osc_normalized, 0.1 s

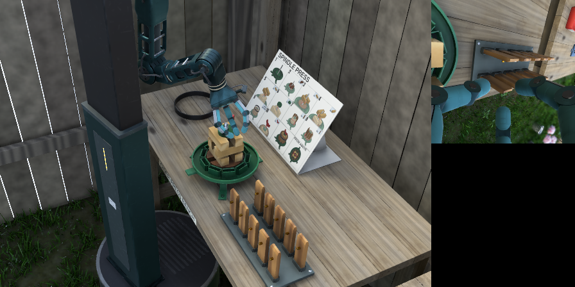R 143 -309 246, -8 -69 -72, -51 -60 62, 34, tips 0 -26 151, 21 12 151, -21 12 151. Base. Camera -806 -1302 1302, 51 59 -63, 76 -65 1

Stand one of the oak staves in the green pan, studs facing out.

[-0.011, -0.091, -0.044, -0.025, 0.168, 0.255, 0.54, 0.000, 0.015, -0.003, -0.014, -0.008, -0.009, 0.014, -0.008, -0.009, 0.000, 0.000, 0.000]
